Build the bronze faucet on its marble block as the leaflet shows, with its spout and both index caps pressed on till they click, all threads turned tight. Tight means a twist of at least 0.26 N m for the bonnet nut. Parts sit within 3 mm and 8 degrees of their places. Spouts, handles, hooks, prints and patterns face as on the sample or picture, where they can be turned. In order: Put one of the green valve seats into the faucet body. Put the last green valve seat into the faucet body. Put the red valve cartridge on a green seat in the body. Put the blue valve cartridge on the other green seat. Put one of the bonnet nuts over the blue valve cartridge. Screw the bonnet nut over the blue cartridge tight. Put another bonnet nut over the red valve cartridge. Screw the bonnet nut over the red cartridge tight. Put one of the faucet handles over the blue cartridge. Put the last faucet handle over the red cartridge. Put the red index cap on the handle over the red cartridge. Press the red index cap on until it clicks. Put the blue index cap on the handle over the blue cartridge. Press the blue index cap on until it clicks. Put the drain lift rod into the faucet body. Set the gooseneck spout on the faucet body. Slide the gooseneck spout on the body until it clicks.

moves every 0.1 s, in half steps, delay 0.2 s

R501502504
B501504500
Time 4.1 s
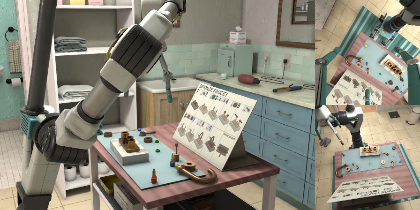C514 R497566543500600500449500586175t500404700i583548700m417548700e490522460

B500514497
B498528493
B497542490
B496552488
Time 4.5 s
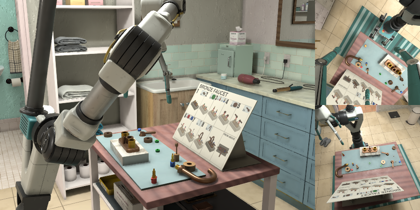C514 R496567543500600501450499586175t500404700i583548700m417548700e488522462

B494559485
B492562483
B492560483
B493555484
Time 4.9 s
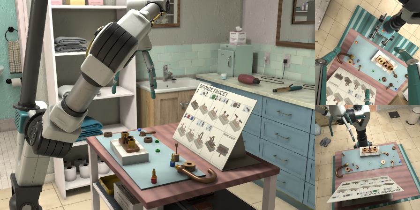C514 R482567562500600500453500588175t500404700i583548700m417548700e474520480

B494547486
B495538489
B497526493
B499512497
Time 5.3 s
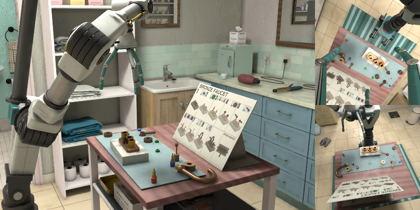C514 R470566575500600500457500590175t500404700i583548700m417548700e457522493

hold
hold
hold
hold
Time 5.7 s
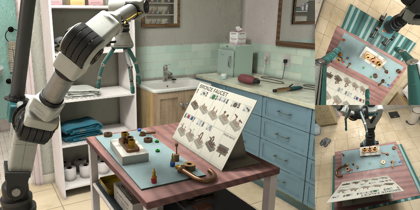C514 R467566579500600500458500591175t500404700i583548700m417548700e453523496

hold
hold
hold
hold
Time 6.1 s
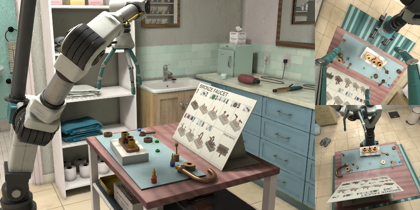C514 R468566577500600501458499591175t500404700i583548700m417548700e453522496

hold
hold
hold
R503502500
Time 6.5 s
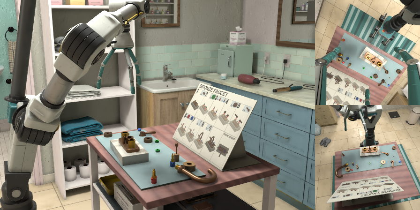C514 R468566578500600500458500591175t500404700i583548700m417548700e453522497

R503500495502502499500
R506496485502504499500
R506494476503506497500
R508492469503508497500e467506449
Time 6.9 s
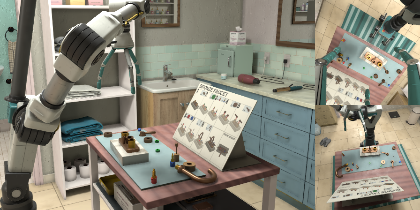C514 R468566577501600501458500591175t500404700i583548700m417548700e453522496

R509492464503508497500e461508441
R509490455505510496500e459512436
R510490450507510496500e458518428
R509488443507512496500e455524423
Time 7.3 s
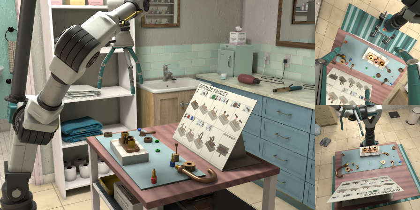C514 R469565571502600503462498593175t500404700i583548700m417548700e450523491

R509490437509512498500e453530419
R507492434509512498500e453538417
R506496430510512497500e452546412
R503498426513512497500e451554411
